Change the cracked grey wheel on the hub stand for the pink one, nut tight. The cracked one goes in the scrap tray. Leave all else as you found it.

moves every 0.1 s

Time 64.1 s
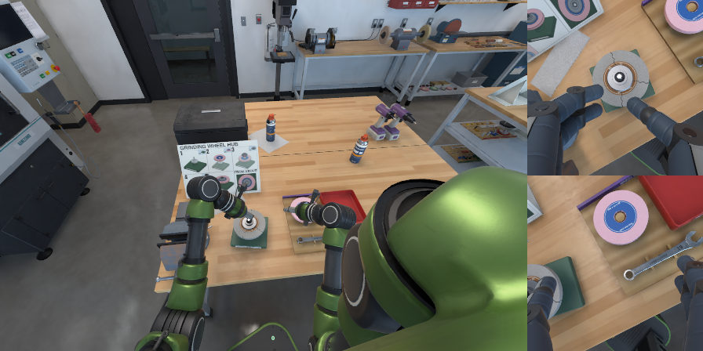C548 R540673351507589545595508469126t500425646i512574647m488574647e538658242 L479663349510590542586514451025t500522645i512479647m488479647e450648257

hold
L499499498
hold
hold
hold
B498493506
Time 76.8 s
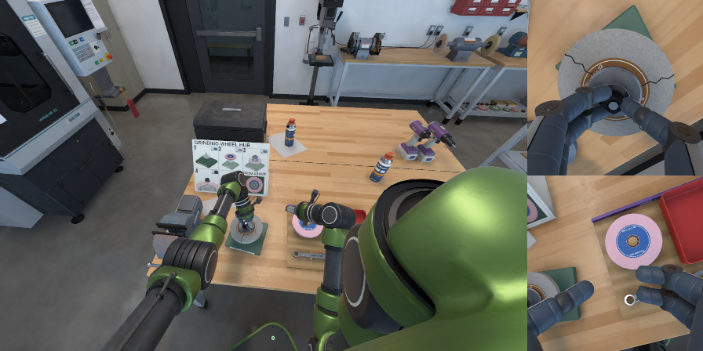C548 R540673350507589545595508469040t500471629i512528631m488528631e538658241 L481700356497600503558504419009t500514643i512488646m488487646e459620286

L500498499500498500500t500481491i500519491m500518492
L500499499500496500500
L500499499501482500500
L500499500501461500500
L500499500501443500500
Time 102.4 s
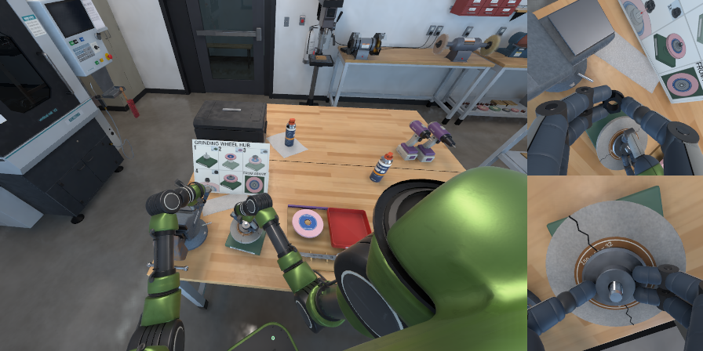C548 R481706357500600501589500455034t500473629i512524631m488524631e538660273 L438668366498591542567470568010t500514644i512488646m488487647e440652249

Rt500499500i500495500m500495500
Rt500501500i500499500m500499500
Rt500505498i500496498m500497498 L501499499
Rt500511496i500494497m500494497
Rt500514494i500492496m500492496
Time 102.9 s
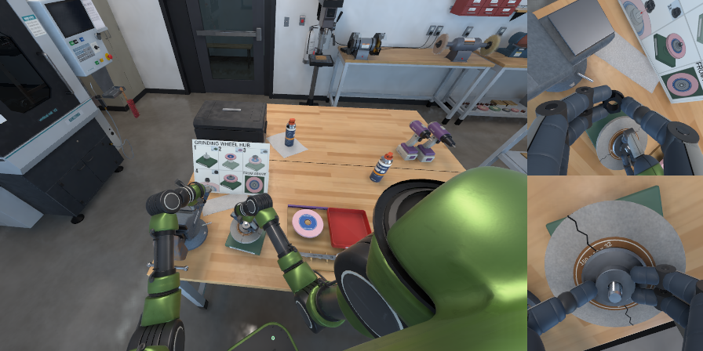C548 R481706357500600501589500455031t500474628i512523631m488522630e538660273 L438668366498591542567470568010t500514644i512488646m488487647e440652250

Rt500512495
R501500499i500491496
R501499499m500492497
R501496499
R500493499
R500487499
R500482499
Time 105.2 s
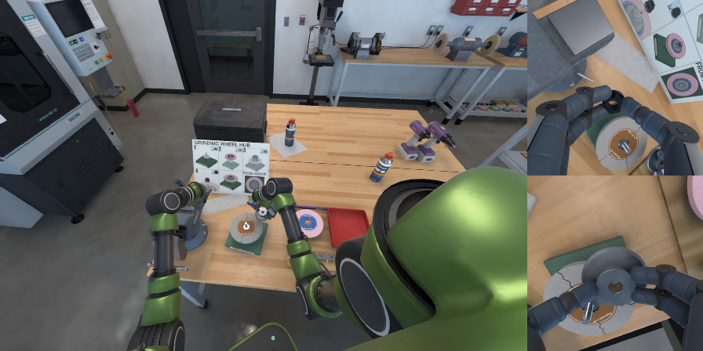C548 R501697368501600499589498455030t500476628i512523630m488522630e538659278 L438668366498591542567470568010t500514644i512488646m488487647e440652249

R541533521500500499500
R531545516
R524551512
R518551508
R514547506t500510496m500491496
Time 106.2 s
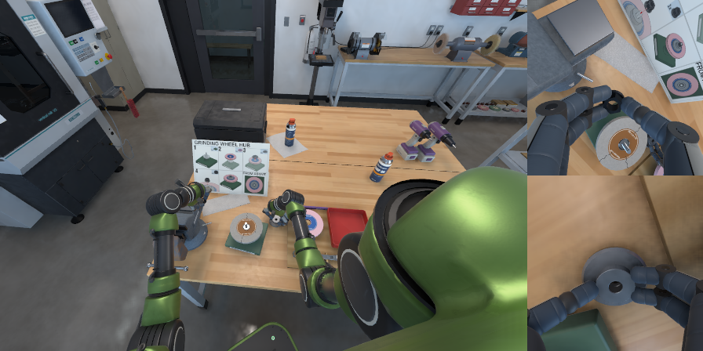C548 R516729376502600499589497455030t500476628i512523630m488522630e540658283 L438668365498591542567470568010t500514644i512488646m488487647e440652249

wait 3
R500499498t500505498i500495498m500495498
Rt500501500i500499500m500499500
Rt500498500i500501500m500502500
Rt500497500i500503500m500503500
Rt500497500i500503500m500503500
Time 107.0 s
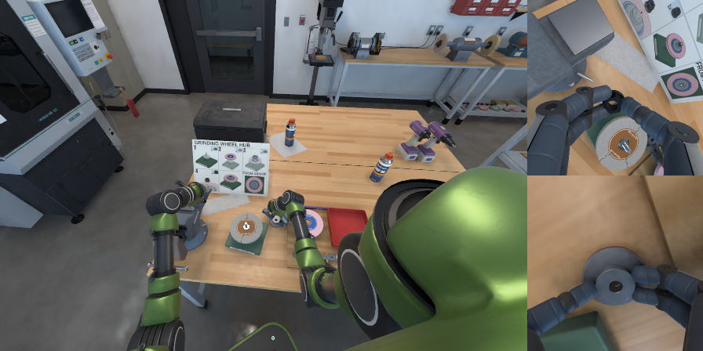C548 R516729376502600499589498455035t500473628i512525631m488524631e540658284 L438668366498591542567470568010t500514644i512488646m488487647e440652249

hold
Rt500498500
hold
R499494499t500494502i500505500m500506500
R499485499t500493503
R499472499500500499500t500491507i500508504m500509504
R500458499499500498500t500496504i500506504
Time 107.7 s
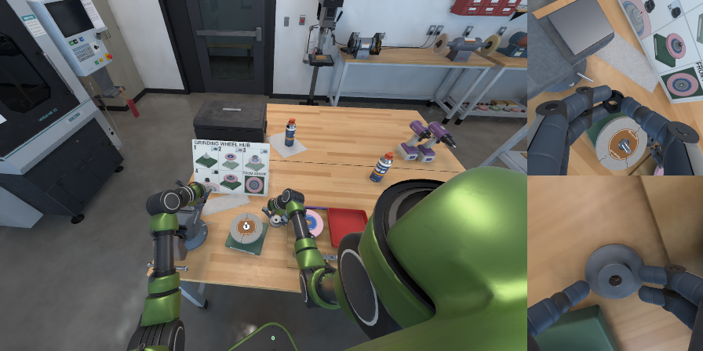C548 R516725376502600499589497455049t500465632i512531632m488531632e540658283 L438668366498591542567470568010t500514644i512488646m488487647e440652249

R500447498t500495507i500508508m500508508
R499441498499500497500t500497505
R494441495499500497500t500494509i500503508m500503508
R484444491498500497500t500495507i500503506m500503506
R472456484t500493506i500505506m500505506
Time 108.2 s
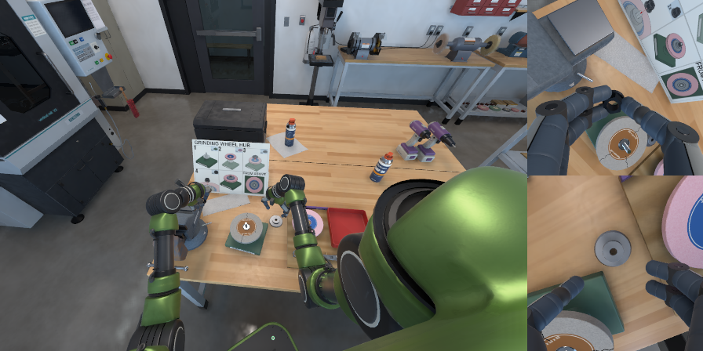C548 R514701375506600498589493455066t500457642i512540642m488540642e539658284 L438668366498591542567470568010t500514644i512488646m488487647e440652249

R459472477i500507504m500507504
R451488472t500494502i500508503m500508503
R446497470t500495501i500506501m500506501
R447501470500500500500t500495500i500505500m500505500
R449502472t500495500i500506500m500506500
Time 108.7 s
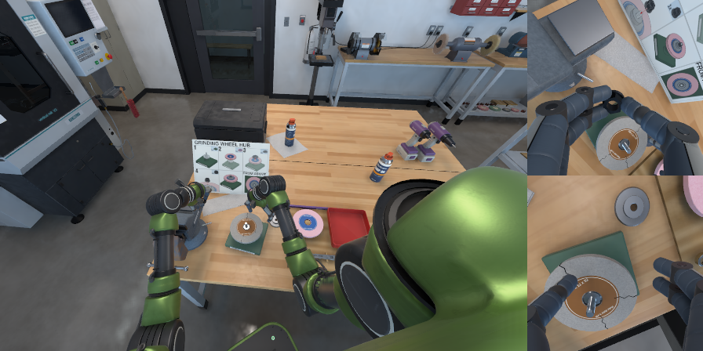C548 R496695366507600497589492455083t500449646i512549647m488549647e536659280 L438668366498591542567470568010t500514644i512488646m488487647e440652249

R456502475t500493500i500508500m500508500
R466501481t500493500i500507500m500507500
R478501487
R489500493
hold
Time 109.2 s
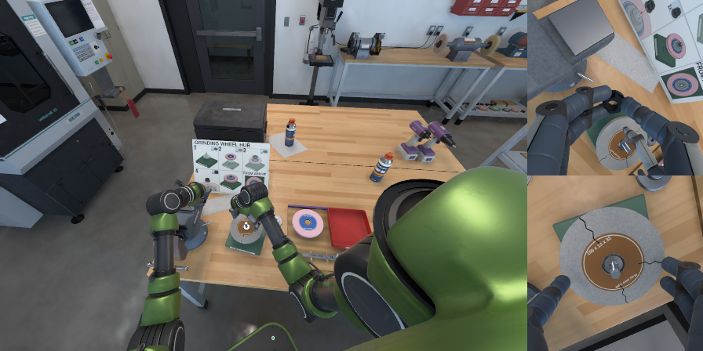C548 R480696357508600497589492455100t500441646i512557647m488557647e534659278 L438668366498591542567470568010t500514644i512488646m488487647e440652249

hold
Lt500491496m500509497
hold
Rt500497500i500503500m500503500
Rt500486498i500514498m500514498
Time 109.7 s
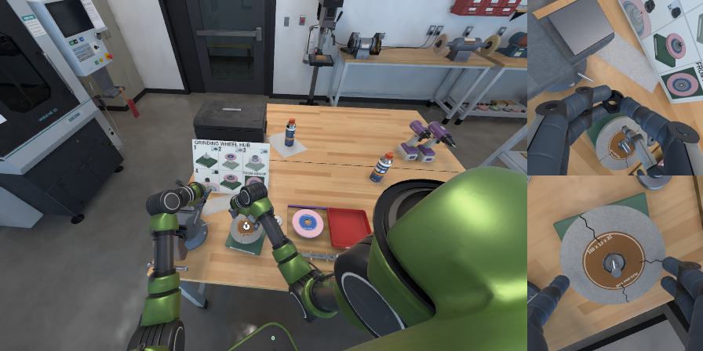C548 R480696357507600496589492455103t500439646i512559647m488559647e534659278 L438668366498591542567470568010t500514644i512487646m488487647e440652249

Rt500473492i500530492m500530492
Rt500464485i500535487m500535487
Rt500468483i500532484m500532484
Rt500480487i500519487m500519487
hold
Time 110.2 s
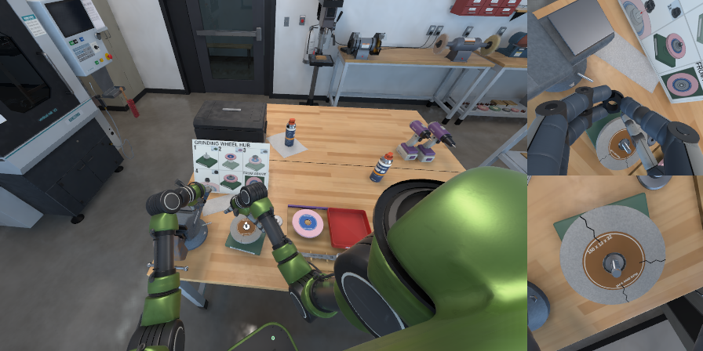C548 R480696357507600496589492455126t500398628i512600631m488600631e534659278 L438668366498591542567470568010t500514644i512487646m488487647e440652249

hold
hold
R500508498t500505504i500495503m500496503
R500516498
R501524498m500496502
R501526499t500501500i500499500m500500499
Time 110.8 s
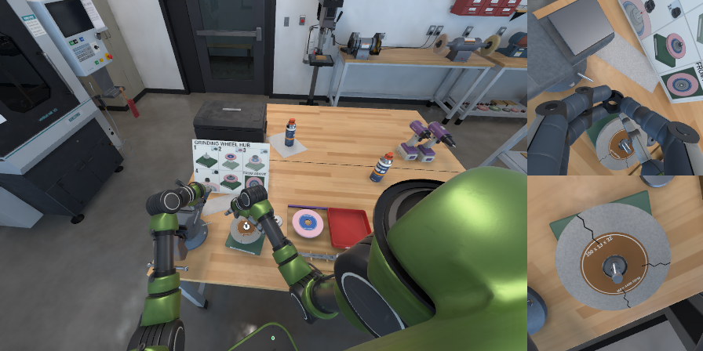C548 R480700357507600496589492455126t500401630i512596633m488596633e535659277 L438668366498591542567470568010t500514644i512487646m488487647e440652249

R501526499t500502502i500496503m500498502
R500524499t500501500i500501500m500499500
R500521498t500503502i500497502m500496502
R500518498t500508505i500494504m500492505
R500512498t500501500i500501499m500501499
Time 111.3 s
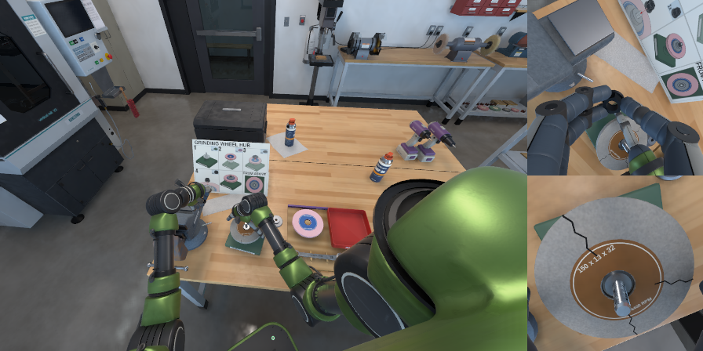C548 R480711357507600496589492455126t500405633i512592635m488592635e535659276 L438668366498591542567470568010t500514644i512487646m488487647e440652249

Rt500499499m500503498
R500501499
Rt500505503i500497501m500494504
Rt500512509i500489508m500488509
Rt500512509i500488508
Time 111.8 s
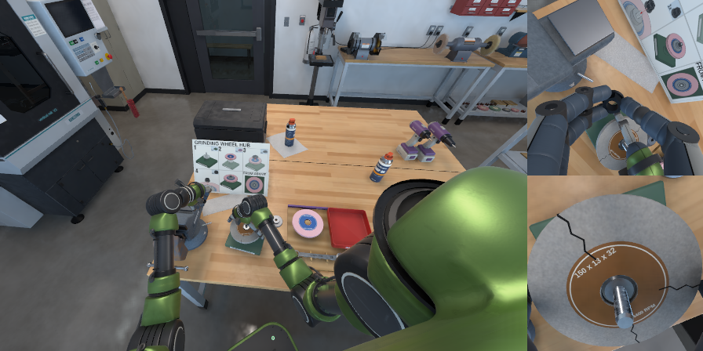C548 R480712357507600496589492455126t500407633i512593634m488592635e535659276 L438668366498591542567470568010t500514644i512487646m488487647e440652249

Rt500511508i500488508m500487508 Lt500493497i500508497m500510496
Rt500504502i500497501m500494503
Rt500511505i500493503m500489505
Rt500520508i500487506m500483507
Rt500523509i500485507m500481508
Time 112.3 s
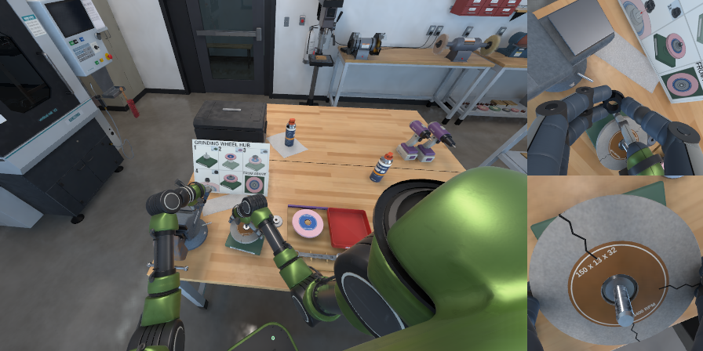C548 R480712357507600497589492455126t500414638i512586639m488586640e535659276 L438668366498591542567470568010t500514644i512488646m488487647e440652249

Ri500484507m500481508
Rt500519508m500480508
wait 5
R501500499
R501499499
R501497499
R501495499
R500491499
R500486499
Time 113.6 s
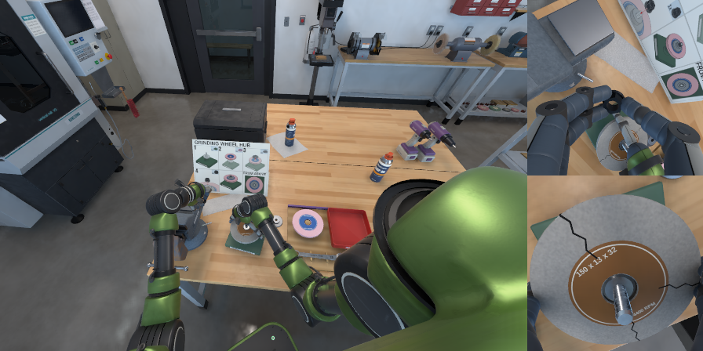C548 R480711357507600496589492455126t500415639i512585639m488585640e535659276 L438668366498591542567470568010t500514644i512488646m488487647e440652249

R500481499
R501479499
R502479498t500517506i500488504
R503478497t500502503i500500502m500502501
R503479498t500496500i500505500m500508499
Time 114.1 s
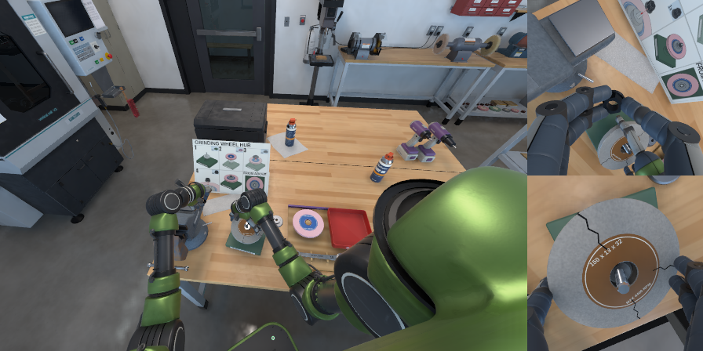C548 R480704357507600497589492455124t500428645i512570646m488567647e535659277 L438668365498591542567470568010t500514644i512488646m488487647e441652249

R503484498t500495500
hold
hold
Rt500501500
hold
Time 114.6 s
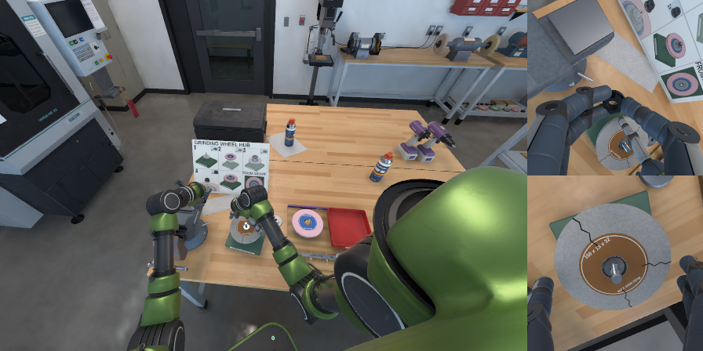C548 R480699357507600497589492455126t500422645i512576646m488576646e534659278 L438668366498591542567470568010t500514644i512488646m488487647e440652250

hold
Rt500493496i500507496m500507496
Rt500484489i500515489m500515489
Rt500479485i500521486m500521486
hold
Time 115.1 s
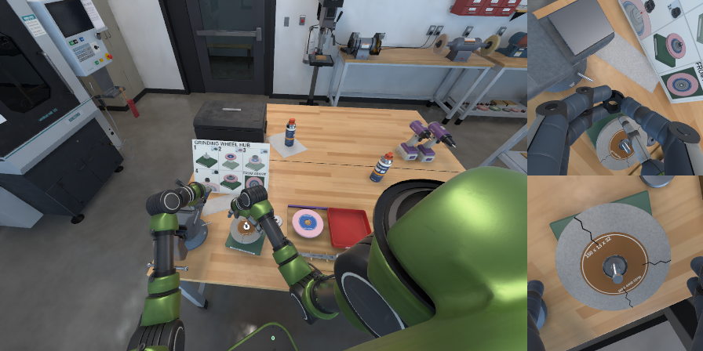C548 R480699357507600496589492455126t500411637i512588638m488587638e534659277 L438668366498591542567470568010t500514644i512488646m488487647e440652249

Rt500491493
hold
hold
hold
R500496499
R499489499t500498499
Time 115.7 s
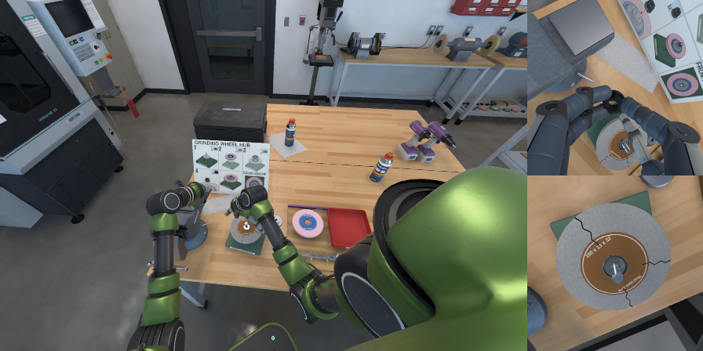C548 R480699357507600496589492455126t500403631i512597632m488597632e534659277 L438668366498591542567470568010t500514644i512488646m488487647e440652249

R499487499
R499490499
hold
hold
hold
R501508498t500502501i500499500m500498501
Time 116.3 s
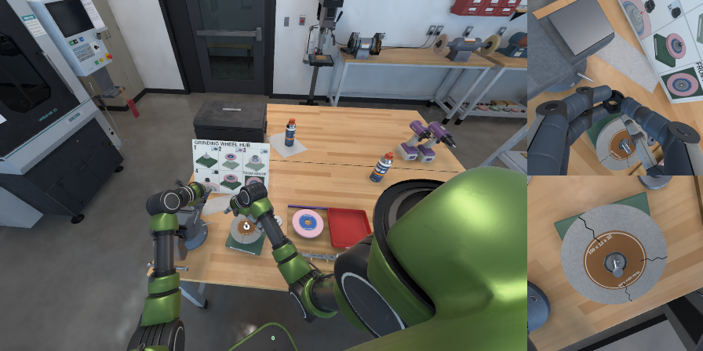C548 R480696357507600497589492455126t500401630i512597632m488597632e534659278 L438668366498591542567470568010t500514644i512488646m488487647e440652249

R501516498t500503502i500497502m500497502
R501524498t500502501i500499500m500498501
R501526499
R501526499
R501524499500500500500
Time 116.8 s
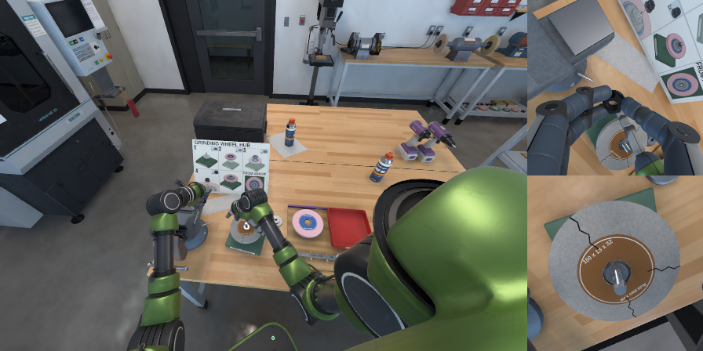C548 R480705357507600496589492455126t500404631i512594634m488595633e535659277 L438668366498591542567470568010t500514644i512488646m488487647e440652249

R500521498
R500518498i500502499
R500511498
hold
hold
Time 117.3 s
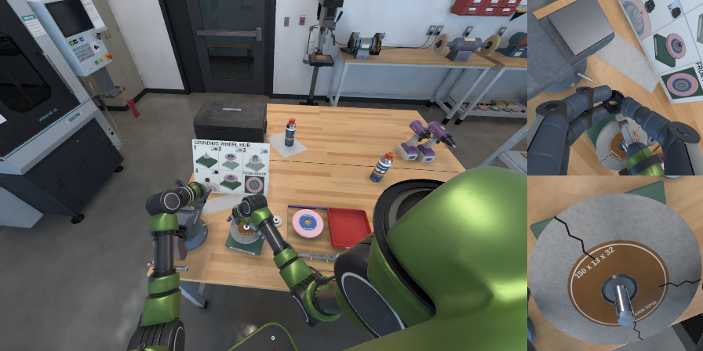C548 R480712357507600496589492455126t500404631i512595633m488595633e535659276 L438668366498591542567470568010t500514644i512488646m488487647e440652249

R500500499t500504503i500495503m500495503
Rt500512509i500488509m500488509
Rt500512509i500488509m500488509
Rt500512508i500489507m500488508
Rt500503502i500496502m500496502
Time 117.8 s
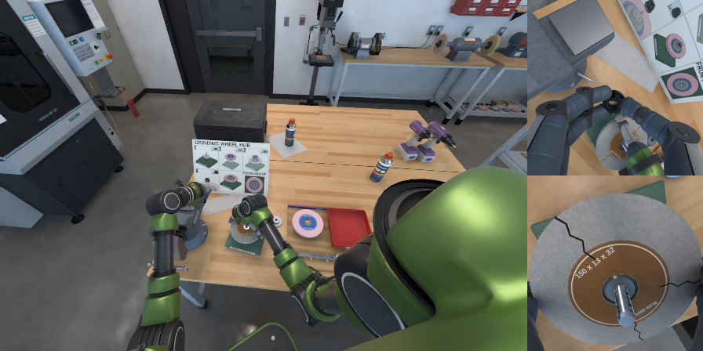C548 R480712357507600496589492455126t500412638i512588639m488588639e535659276 L438668366498591542567470568010t500514644i512488646m488487647e440652249

Rt500511505i500489504m500490504
Rt500522509i500482507m500482507
Rt500531511i500476509m500476509
Rm500476509
Ri500476509
Rt500526509
Rm500475509
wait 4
Lt500493498i500508497m500510496
hold
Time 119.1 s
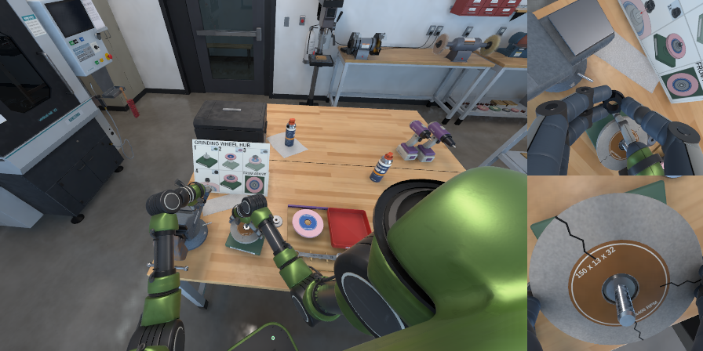C548 R480712357507600496589492455126t500416639i512586639m488585639e535659276 L438668366498591542567470568010t500514644i512488646m488487647e440652249

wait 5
R501499499t500525509i500475509
R501498499
R501497499
R500494499
R500490499
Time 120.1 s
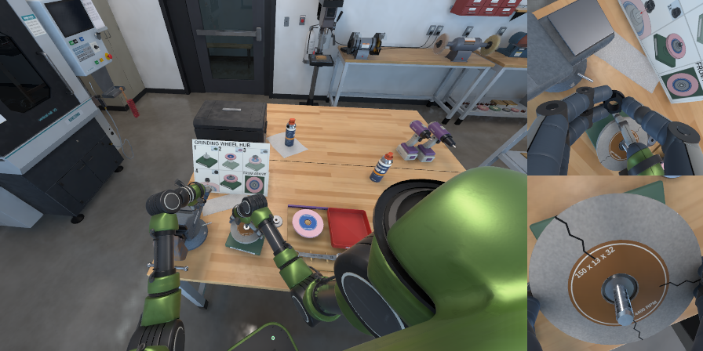C548 R480712356507600496589491455126t500415639i512585639m488585640e535659276 L438668366498591542567470568010t500515644i512488646m488487647e440652249

R500486499
R500482499
R500478499
R500475499
R499474499
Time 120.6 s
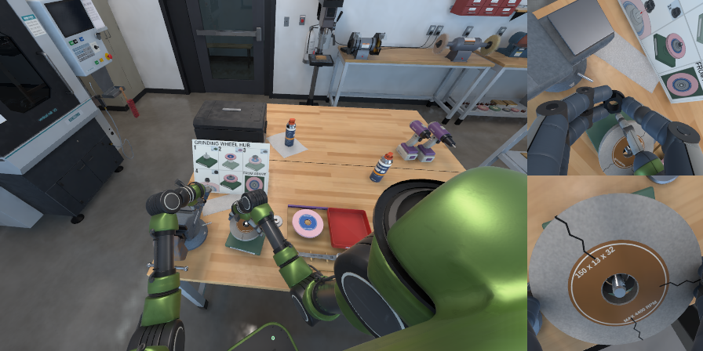C548 R480704357507600496589492455126t500416639i512585639m488585640e535659276 L438668366498591542567470568010t500515644i512488646m488487647e440652249

R500478499
R500482499
R500488499
hold
hold
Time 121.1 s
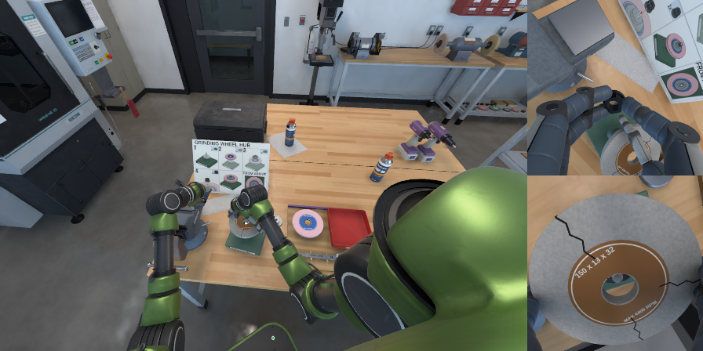C548 R480699357507600496589492455126t500416639i512585639m488585640e534659277 L438668366498591542567470568010t500515644i512488646m488487647e440652249

hold
R507498499500501500500
R515498500500502500500
R526498500500503500500
R533498500501504500500
R541498500501505501500
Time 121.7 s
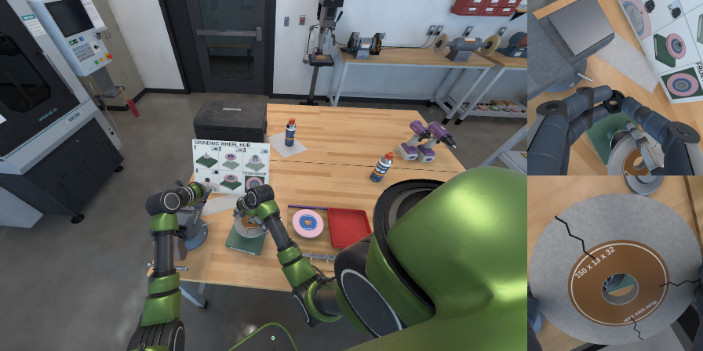C548 R488699357507600496587492452126t500416639i512585639m488585640e537660275 L438668365498591542567470568010t500515644i512488646m488487647e440652249

R547498501501506501500
R553499502501507501500
R555499502501507500500
R556500502501506500500
R556502501501506500500
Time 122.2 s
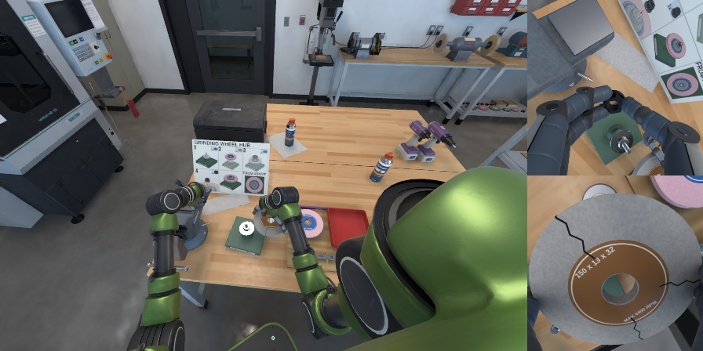C548 R510699358505600497583494444126t500416639i512585639m488585640e541660268 L438668366498591542567470568010t500515644i512488646m488487647e440652249

R557503502501506500500
R557504502501506500500
R557504502501505500500
R556504501500505500500
R556504501500505500500
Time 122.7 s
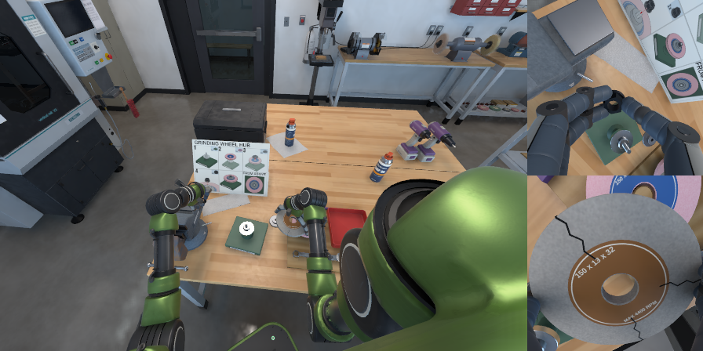C548 R534702360503600498578496437126t500416639i512585639m488585640e543661265 L438668366498591542567470568010t500515644i512488646m488487647e440652249

R556505502501506500500
R556505502501505500500
R556505502501505500500
R556504502501505500500
R556504501501506500500
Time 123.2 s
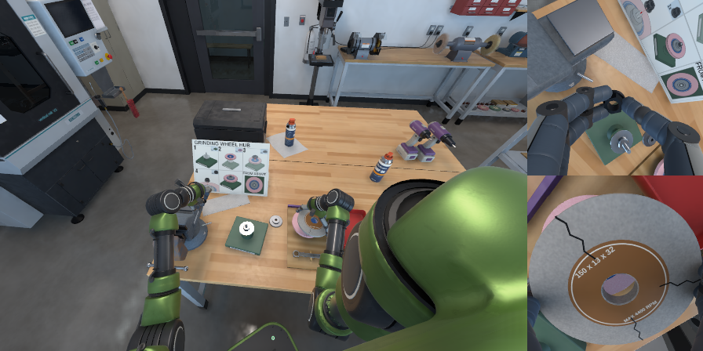C548 R559705361502600498573498431126t500416639i512585639m488585640e544660268 L437668366498591542567470568010t500515644i512488646m488487647e440652249

R556504501501506500500
R556505501501506500500t500524509i500475509m500475509
R556504502501505500500
R556504502500505500500
R555504502500505500500
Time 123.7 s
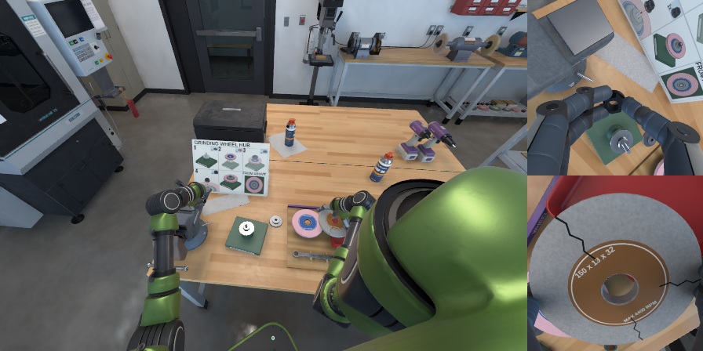C548 R584708363500600499566499425126t500415639i512585639m488585640e550659276 L437668366498591542567470568010t500515644i512488646m488487647e439652249

R552505501501505500500
R544509500501504500500
R535514500501503500500
R521522499
R511526499500501499500
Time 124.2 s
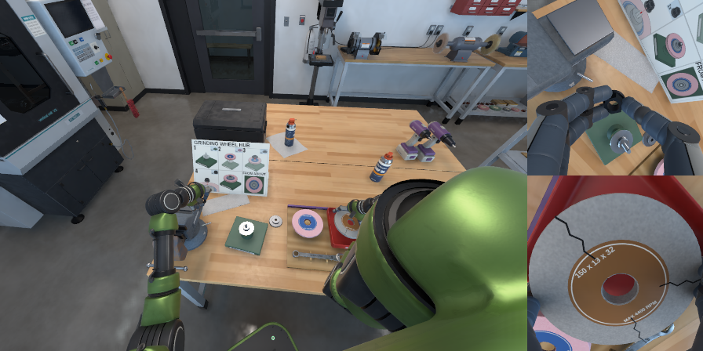C548 R602714364499600500562501422126t500415639i512585639m488585640e558657283 L437668366498591542567470568010t500515644i512488646m488487647e439652249

R503526499
R500522499
R499518499
R499513498
hold
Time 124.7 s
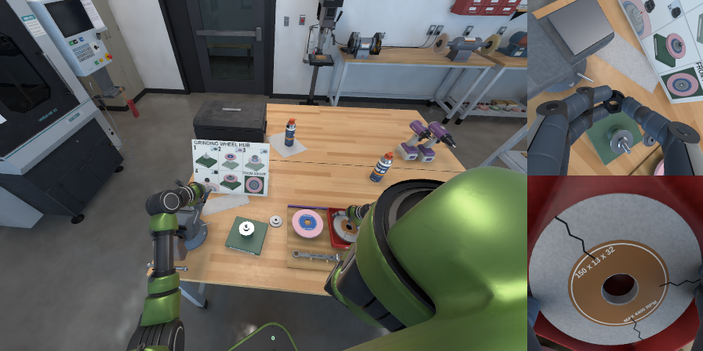C548 R603724364500600500562500421126t500415639i512585639m488585640e559657284 L437668366498591542567470568010t500515644i512488646m488487647e439652249

R499501498
hold
hold
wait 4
Ri500474510
hold
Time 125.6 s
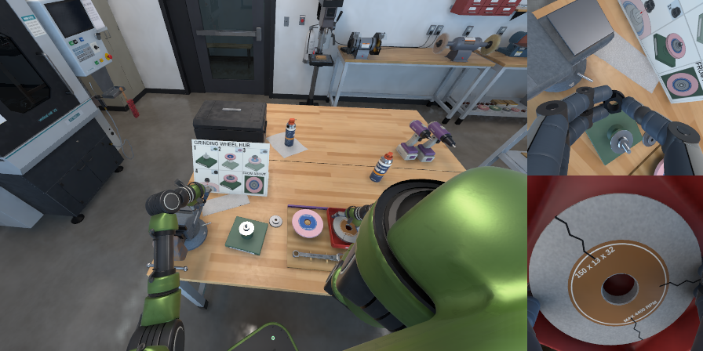C548 R603726364500600500562500421126t500415639i512585640m488585640e559657283 L437668366498591542567470568010t500515644i512488646m488487647e439652249

hold
R500499498t500512506i500487506m500488506
Rt500501500i500500499m500500501
Rt500499499i500501499m500502499
Rt500498498i500503498m500502498
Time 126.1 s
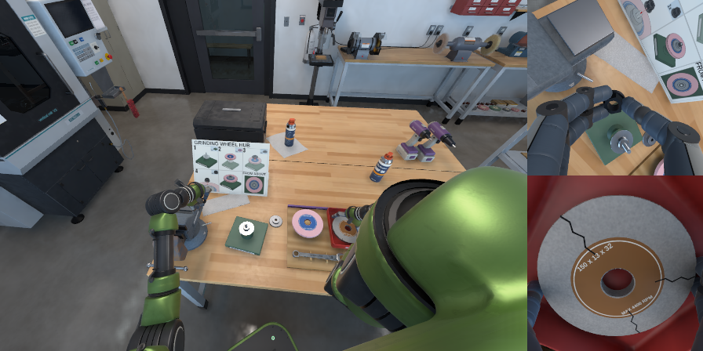C548 R603725364500600500562500421126t500416639i512584639m488585640e559657284 L437668366498591542567470568010t500515644i512488646m488487647e439652249

Ri500505497m500504497
Rt500496498m500504497
Rt500496498i500503498m500504497
Rt500496498
R499493499t500496498i500503498m500503498
R499484498
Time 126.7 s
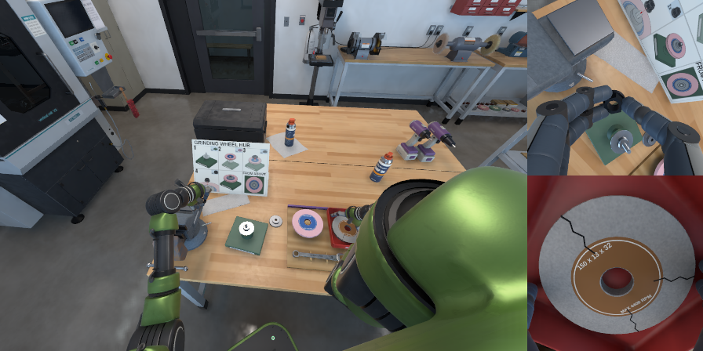C548 R603725364500600500562500421126t500409635i512590636m488591636e559657284 L437668366498591542567470568010t500515644i512488646m488487647e439652249

R497470499t500495497i500505497m500505498
R493457499t500496497m500504497
R481457501500497500500m500503498
R462469503499494499500 Lt500491497i500507498
R446485504498492498500
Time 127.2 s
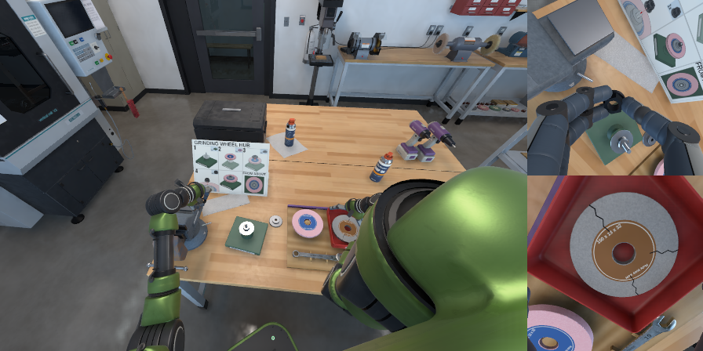C548 R599712364500600500563500423126t500404632i512595633m488595633e556658282 L437668366498591542567470568010t500515644i512488646m488487647e439652249

R438494505497491498500
R436498505498491498500
R436499506498490498500
R437500505498490499500
R439499505498491499500
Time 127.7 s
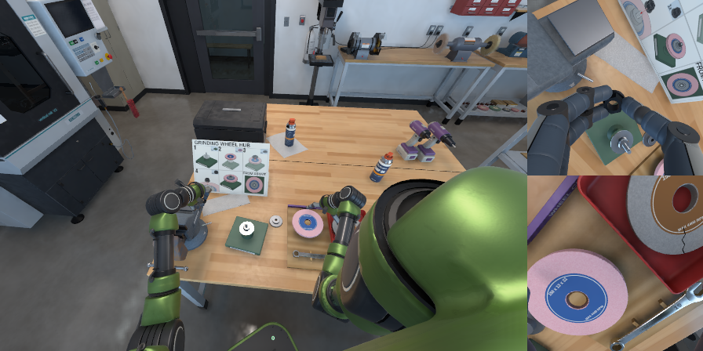C548 R570709367505600496574494433126t500404631i512595633m488595633e548659277 L437668366498591542567470568010t500515644i512488647m488487647e440652249

R447499504498492499500
R459499503499494499500
R473499501
R486500500500498500500
L500499498
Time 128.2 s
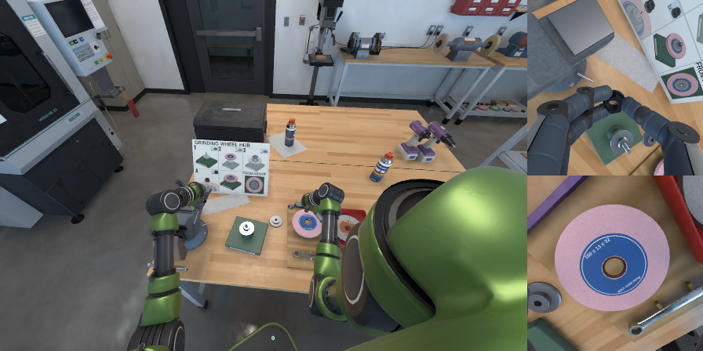C548 R553710369507600495579491440126t500404631i512595633m488595633e545660277 L438668366498591542567470568010t500515644i512488647m488487647e440652249

hold
hold
R500508498
R501517498
R500524498
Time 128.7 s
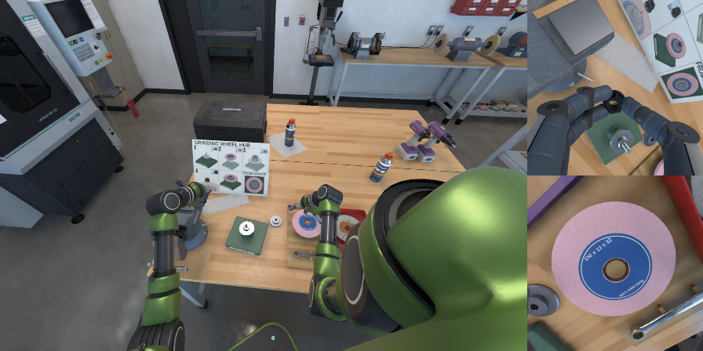C548 R553713369507600495580491440126t500404631i512595633m488595633e545660277 L438668366498591542567470568010t500515644i512488647m488487647e440652249

R500525498
R500524498
R500521498
R500513499
hold
